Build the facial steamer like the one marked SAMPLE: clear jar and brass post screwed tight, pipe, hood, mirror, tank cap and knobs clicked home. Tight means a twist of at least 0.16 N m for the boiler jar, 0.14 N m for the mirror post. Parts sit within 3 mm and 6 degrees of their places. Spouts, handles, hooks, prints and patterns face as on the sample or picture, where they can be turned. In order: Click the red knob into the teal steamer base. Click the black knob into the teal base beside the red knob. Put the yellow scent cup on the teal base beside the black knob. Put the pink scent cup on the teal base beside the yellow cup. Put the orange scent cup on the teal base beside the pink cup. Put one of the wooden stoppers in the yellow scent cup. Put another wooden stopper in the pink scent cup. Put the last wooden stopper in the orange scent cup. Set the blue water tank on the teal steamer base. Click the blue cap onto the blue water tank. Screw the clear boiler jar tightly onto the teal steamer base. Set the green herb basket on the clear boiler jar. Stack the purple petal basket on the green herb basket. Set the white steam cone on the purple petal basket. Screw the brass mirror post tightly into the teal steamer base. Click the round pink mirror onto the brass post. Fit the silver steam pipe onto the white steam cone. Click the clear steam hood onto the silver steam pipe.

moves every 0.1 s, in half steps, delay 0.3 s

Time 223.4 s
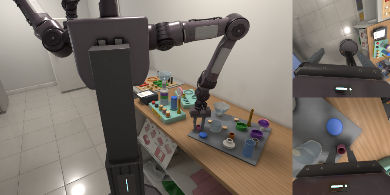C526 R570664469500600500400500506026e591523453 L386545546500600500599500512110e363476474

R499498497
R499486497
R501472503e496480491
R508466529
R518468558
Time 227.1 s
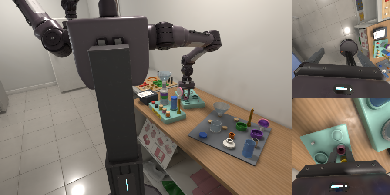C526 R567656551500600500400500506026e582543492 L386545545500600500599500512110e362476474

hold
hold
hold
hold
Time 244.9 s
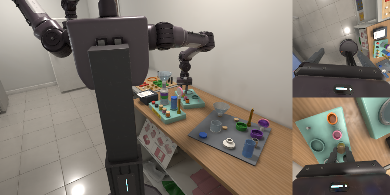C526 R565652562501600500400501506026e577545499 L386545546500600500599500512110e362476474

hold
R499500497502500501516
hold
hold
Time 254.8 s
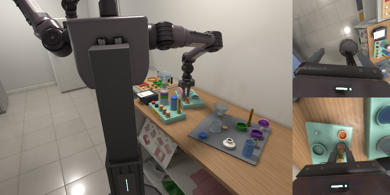C526 R567652551500600500404500471026e583544489 L386545545500600500599500512110e362475474

hold
R499506497
R499500497
hold
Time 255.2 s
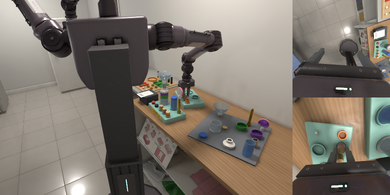C526 R567652551500600500404500471026e583543490 L386545545500600500599500512110e362476474

hold
hold
hold
R498500496501500498516
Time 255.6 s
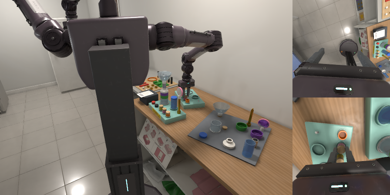C526 R567652551499600500404499471026e583543490 L386545546500600500599500512110e362476474

hold
hold
hold
hold
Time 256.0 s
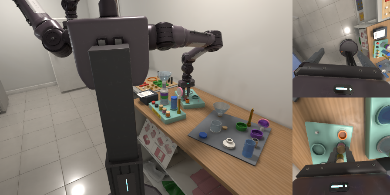C526 R567652551500600500404500471026e583543489 L386545546500600500599500512110e362476474

hold
R499494497
R499478497
R501462494500502500500
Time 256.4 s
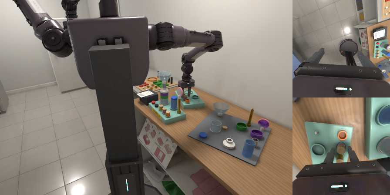C526 R567652550500600500404500471042e583543489 L386545546500600500599500512110e362476474

R511460474500512500500
R522468450500524500500
R532480430500532500500
R537490422500536500500
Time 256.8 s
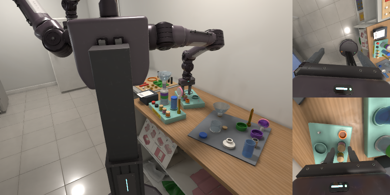C526 R568646548500600500403500475042e586540486 L386545546500600500599500512110e362476474

R539496418500538500500
R536498419499538502500
R536498419499538502500
R538498420500536500500
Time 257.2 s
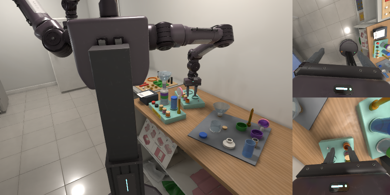C526 R576643532500600500400500501042e590533472 L386545545500600500599500512110e362476474

R538496420500536500500
R536496419500538500500
R536496419500538500500e496470446
R536498419500538500500
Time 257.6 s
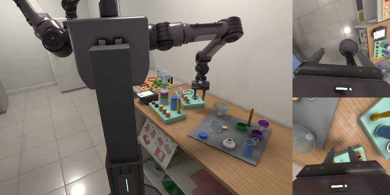C526 R584643515500600500404500529042e592525459 L386545546500600500599500512110e362476474

R537500422500538500500
R539504418500536500500
R538512420500536500500
R538522420500538500500e494492472
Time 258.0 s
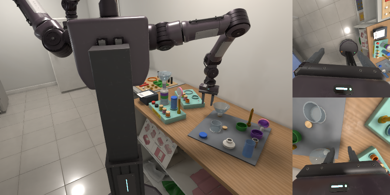C526 R593643498500600500417500556042e590518447 L386545545500600500599500512110e362476474

R538528420500538500500e496500476
R537534422500536500500e498504487
R534544429501532498500e503516502
R527552441501526498500e508528514
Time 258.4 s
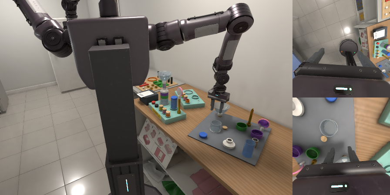C526 R602648480499600500436500577042e589515441 L386545546500600500599500512110e362475474

R517542461500518500500
R509524477500510500500
R502510489
hold
